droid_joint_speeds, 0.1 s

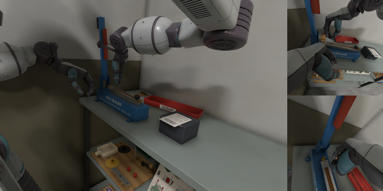R joints 85 7 -98 106 40 -64 63, 492 300 140, 0 0 -100, 68 73 0, 17, tips 22 39 153, 34 76 154, 8 76 154. L joints -32 15 30 140 66 -66 18, 293 273 106, 6 -71 -70, -98 -19 11, 30, tips 21 -33 153, 30 -83 155, 6 -83 155. Torso joints 554. Base. Camera -27 -439 334, 68 68 -29, 72 -68 10

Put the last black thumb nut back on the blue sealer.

[-0.12, -0.05, -0.01, 0.04, -0.16, -0.09, 0.20, 0.98, 0.000, 0.000, 0.000, 0.000, 0.000, 0.000, 0.000, 0.000, 0.000, 0.01, 0.00, -0.01, 0.01, -0.02, 0.00, 0.01, 0.74, 0.000, 0.000, 0.000, 0.000, 0.000, 0.000, 0.000, 0.000, 0.000, 0.000, 0.000, 0.000, 0.00]
